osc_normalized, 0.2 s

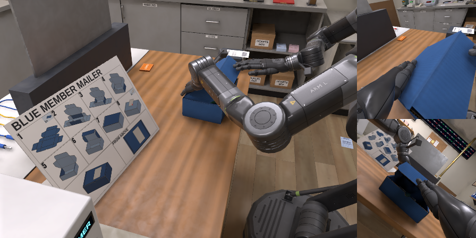R 355 -17 103, 44 16 -88, 83 30 47, 29, tips 56 104 75, 27 143 97, 4 153 101, -18 145 97, -40 123 85. L 494 121 77, -30 -35 -89, -89 43 13, 30, tips 56 -104 75, 27 -144 96, 4 -153 102, -18 -145 98, -39 -123 85. Base. Camera 142 959 637, 40 -70 -59, -87 -49 0

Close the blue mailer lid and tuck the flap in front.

[-0.009, 0.004, -0.010, 0.000, 0.000, 0.000, 0.38, 0.000, 0.000, 0.000, 0.000, 0.000, 0.000, 0.000, 0.000, 0.000, 0.000, 0.000, 0.000, 0.000, 0.000, 0.000, 0.000, 0.000, 0.000, 0.000, 0.000, 0.000, 0.38, 0.000, 0.000, 0.000, 0.000, 0.000, 0.000, 0.000, 0.000, 0.000, 0.003, 0.001, 0.018, 0.000, 0.000, 0.000, 0.000, 0.000, 0.000]
